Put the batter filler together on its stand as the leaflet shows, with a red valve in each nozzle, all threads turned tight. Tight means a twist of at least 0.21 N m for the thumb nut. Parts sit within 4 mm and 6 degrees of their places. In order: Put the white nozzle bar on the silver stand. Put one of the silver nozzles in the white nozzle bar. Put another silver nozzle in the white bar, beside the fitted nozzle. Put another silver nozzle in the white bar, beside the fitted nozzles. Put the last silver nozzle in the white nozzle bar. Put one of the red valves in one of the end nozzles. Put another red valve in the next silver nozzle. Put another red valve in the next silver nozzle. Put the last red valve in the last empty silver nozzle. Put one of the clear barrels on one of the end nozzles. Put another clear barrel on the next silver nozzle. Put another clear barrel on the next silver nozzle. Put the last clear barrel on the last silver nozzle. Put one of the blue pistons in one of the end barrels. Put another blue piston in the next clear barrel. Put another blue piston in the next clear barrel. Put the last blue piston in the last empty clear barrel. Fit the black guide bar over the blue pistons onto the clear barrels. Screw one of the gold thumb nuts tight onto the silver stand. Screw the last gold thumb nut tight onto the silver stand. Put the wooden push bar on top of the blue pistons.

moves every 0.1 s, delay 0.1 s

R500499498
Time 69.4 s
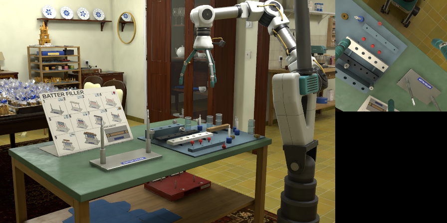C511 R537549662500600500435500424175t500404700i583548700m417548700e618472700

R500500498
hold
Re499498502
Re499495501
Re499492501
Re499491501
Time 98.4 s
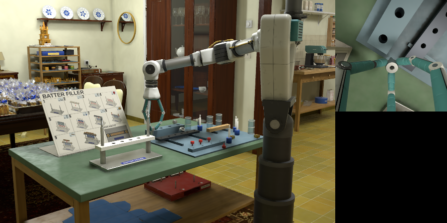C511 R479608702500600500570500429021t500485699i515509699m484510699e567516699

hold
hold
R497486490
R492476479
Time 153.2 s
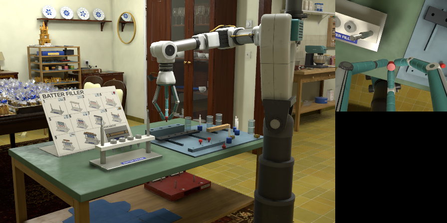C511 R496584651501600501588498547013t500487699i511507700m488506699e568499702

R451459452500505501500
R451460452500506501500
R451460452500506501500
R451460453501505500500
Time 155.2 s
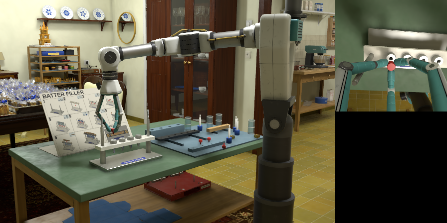C511 R444592619503600502597497526013t500487699i511506700m488507699e523505653

hold
hold
hold
R501501499
R501502499501500499500
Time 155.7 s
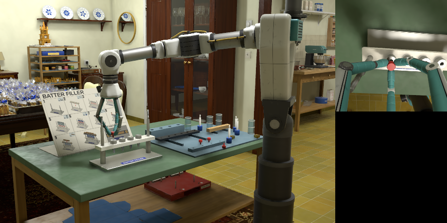C511 R444595620502600503597497526013t500487699i511506700m488507699e524507652

R501504499501500498500
R501505499
R501507499i490495496
R501508499
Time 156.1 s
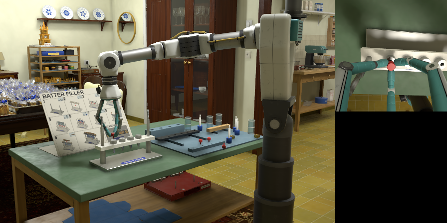C511 R444596620504600503596496526013t500487699i511506700m488507699e523508651

R501509499
R501509498
R501507498
hold
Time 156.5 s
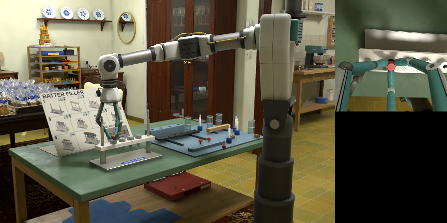C511 R444599620504600503596495526013t500487699i511506699m488507699e523510650

hold
hold
Rt500504499i493496498m507496498
Rt500501499i498499499m502499499
Rt500499500i501500500m499500500
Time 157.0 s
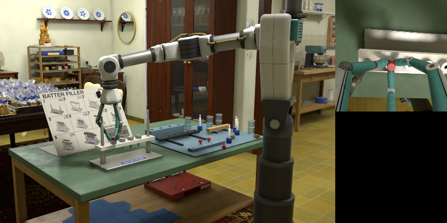C511 R444600620504600503596496526013t500487699i511506700m488507700e523510650

Rt500499500i501501500m499501500
Rt500498500i501501500m498501500
Rt500498500i502501500m498501500
Rt500494500i505503500m495503500
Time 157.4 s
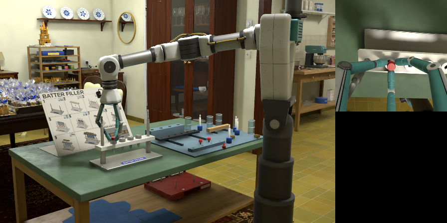C511 R444600620504600503596496526018t500485699i513507700m486508700e523510650

Rm496502500
Rt500497500
hold
R501496499
R501485499
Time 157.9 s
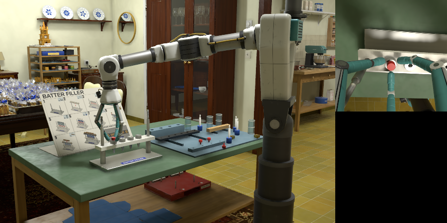C511 R444600620504600503596496526028t500480699i518510700m482510700e523510650

R501471498
R502459497
R505454495
R511451492
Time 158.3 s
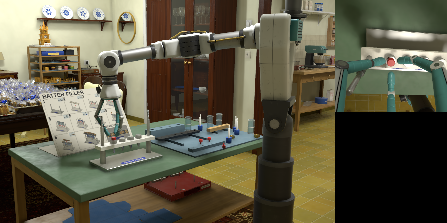C511 R444594620504600503596496526028t500480699i518510700m482510700e523507651

R518452489
R524456490
R529462493
R533470501
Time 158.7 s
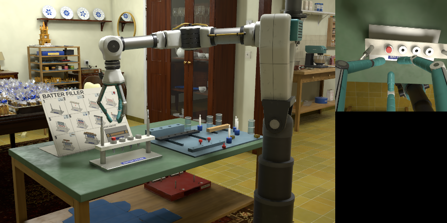C511 R448579617503600503597496526028t500480699i518510700m482510700e525499656

R537478508
R542488517499501500500e525490542
R546496524e532495547
R550506533
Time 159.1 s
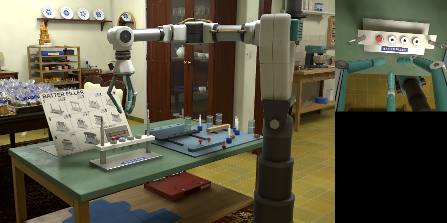C511 R459571619503600503597497526028t500480699i518510700m482510700e530494667

R552513539499500500500
R554519543
R555521545
R555522546
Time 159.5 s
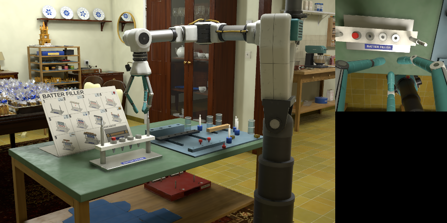C511 R474574631502600502597498525028t500480699i518510700m482510700e543494684

R555522546
R555522546499500500500
R554523546
R554522546
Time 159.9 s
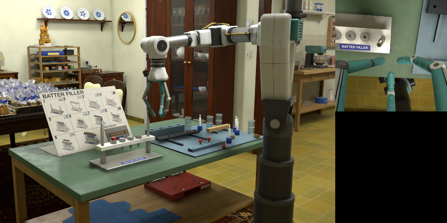C511 R492582646501600502597498525028t500480699i518510700m482510700e561498698

R554522546e564506528
R555522546e567504525
R555522546500500500500e569504521
R555522546e570504517
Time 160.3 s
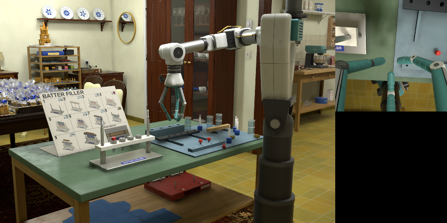C511 R509589661501600501597499525028t500480699i518510700m482510700e581500707

R555522546
R555522546499500500500
R552524544
R543532535
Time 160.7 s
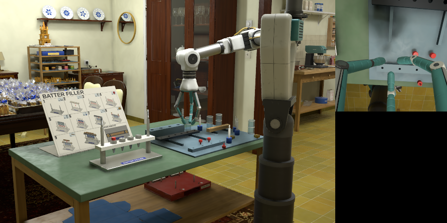C511 R526596676501600501597499525028t500480699i518510700m482510700e603501712

R530540524
R516541513
R507535505
R502523501
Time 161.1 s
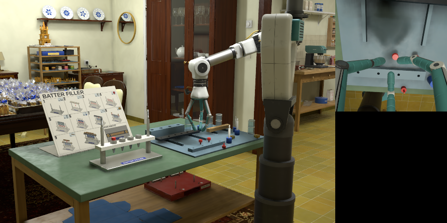C511 R537608686501600500597499525028t500480699i518510700m482510700e615504713

hold
hold
hold
R501499499
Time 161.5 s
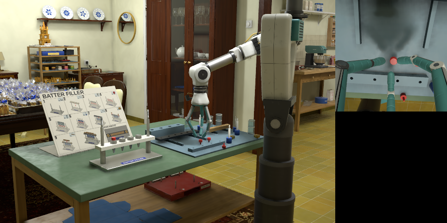C511 R537614686501600500597499525028t500480699i518510700m482510700e614506712

hold
R501500499
R503506500
R504512502
R505517502
R503518501
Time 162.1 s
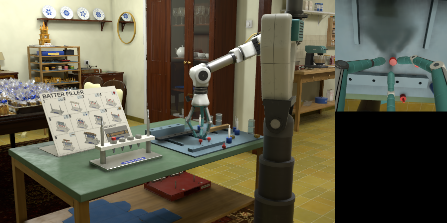C511 R538616687501600500597499525028t500480699i518510700m482510700e614506712

R502513500
R501507499
hold
Rt500502501i497498500m503499500
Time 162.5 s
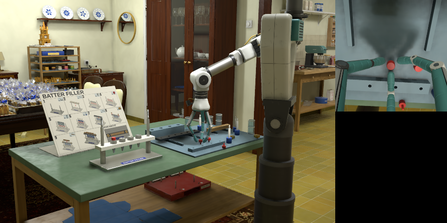C511 R539620687501600500597499525028t500480699i518510700m482510700e614508712

Rt500504501i495497500m505498500
Rt500505500i495497500m505498500
Rt500506500i495497500m505497500
Rt500506500i495497500m504497500
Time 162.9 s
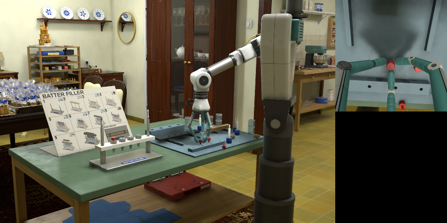C511 R539621687501600500597499525019t500484700i514508700m486508700e614508712

Rt500502500i495497500m505497500
Rt500504498i494497498m505497498
Rt500508496i490494495m510494495
hold
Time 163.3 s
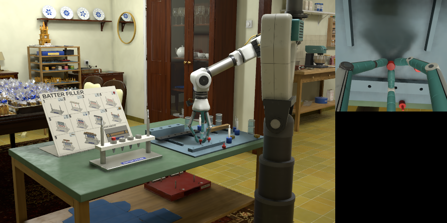C511 R539621687501600500597499525015t500486700i512507701m488507700e614508712

R500496498i491495496e502495501
R500492498t500507498m508494497
R500484498
R500478499
